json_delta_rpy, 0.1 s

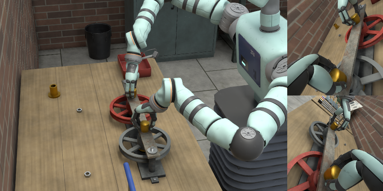R 515 -108 111, 0 -2 -100, 46 89 -1, 25, tips 11 19 105, 19 57 105, 3 56 106. L 514 113 112, -1 0 -100, -81 59 0, 24, tips 16 -21 104, 17 -59 105, 3 -57 104. Base. Camera 760 1247 970, -18 -83 -53, -98 21 0

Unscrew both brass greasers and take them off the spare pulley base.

{"right": {"rotation": {"roll": 0.2, "pitch": 0.1, "yaw": 11.1}, "grip": 0.11, "thumb": {"thumb_x": 0.9, "thumb_y": 4.1, "thumb_z": -2.9}, "index": {"index_x": -0.5, "index_y": -2.9, "index_z": -1.6}, "middle": {"middle_x": -0.3, "middle_y": -1.0, "middle_z": -1.1}}, "left": {"rotation": {"roll": -0.2, "pitch": -0.1, "yaw": 11.1}, "grip": 0.10, "thumb": {"thumb_x": 0.5, "thumb_y": -5.4, "thumb_z": -6.1}, "index": {"index_x": -0.2, "index_y": 4.5, "index_z": -3.5}, "middle": {"middle_x": 0.1, "middle_y": 2.8, "middle_z": -1.5}}}
